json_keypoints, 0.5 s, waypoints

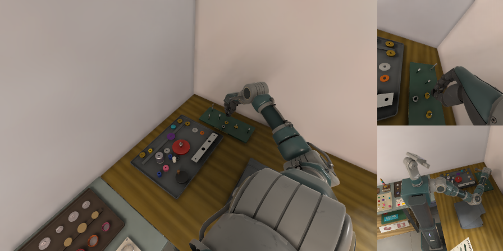R 392 -643 99, 1 -1 -100, 89 -45 1, 2, tips 15 37 124, 24 55 126, 7 54 125, -10 43 56, -22 42 51. Base. Head -46 48. Camera 106 -63 683, 47 -48 -75, -72 -70 0
{"arm": {"points": [390.3, -642.5, 218.7, 381.5, -638.3, 98.6, 401.5, -648.5, 98.8], "thumb": [15.3, 37.3, 124.5], "index": [23.7, 55.0, 125.7], "middle": [6.6, 54.3, 125.1], "ring": [-10.0, 42.9, 56.1], "little": [-21.9, 41.8, 51.1]}, "base": [0.0, 0.0, 0.000], "head": [-0.797, 0.838]}

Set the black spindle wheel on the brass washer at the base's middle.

{"arm": {"points": [390.7, -643.0, 193.3, 382.8, -639.4, 73.2, 400.9, -648.6, 73.4], "thumb": [16.1, 47.9, 120.9], "index": [23.0, 49.0, 122.8], "middle": [6.2, 49.5, 122.8], "ring": [-10.1, 43.1, 55.9], "little": [-21.5, 41.9, 51.2]}, "base": [0.2, -0.2, 0.000]}
